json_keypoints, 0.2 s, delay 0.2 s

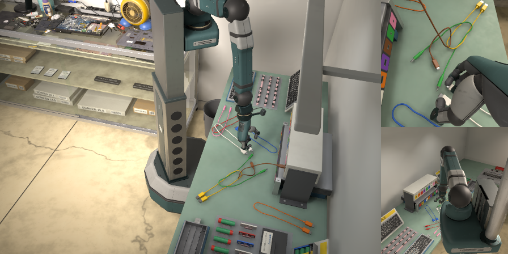R 152 -515 69, 60 -7 -79, -75 -39 -54, 17, tips 17 25 106, 17 70 108, 6 43 74. Base. Camera -495 -1496 1255, 24 68 -69, 95 -33 0
{"arm": {"points": [79.7, -506.8, 164.5, 166.1, -507.9, 79.2, 138.3, -522.2, 59.3], "thumb": [16.7, 24.6, 106.4], "index": [17.0, 69.6, 107.9], "middle": [6.4, 43.4, 74.4]}, "base": [0.0, 0.0, 0.000]}

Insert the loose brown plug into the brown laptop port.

{"arm": {"points": [96.5, -528.4, 181.4, 156.1, -502.8, 78.7, 138.2, -532.8, 67.4], "thumb": [16.7, 24.3, 106.4], "index": [16.5, 69.2, 107.7], "middle": [5.7, 44.0, 74.6]}}
